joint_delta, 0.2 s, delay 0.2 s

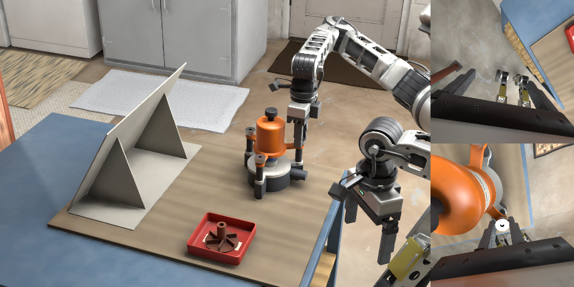R joints 129 72 -116 126 -74 93 94, 334 -284 138, 0 0 -100, -67 -75 0, 27. L joints 128 44 -108 96 117 -97 49, 434 213 233, 0 0 -100, 0 -100 0, 110. Torso joints 349. Base. Camera 949 947 963, -25 -81 -52, -95 30 -1

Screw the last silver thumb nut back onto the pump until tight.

R505496494499499500726473 B500500500
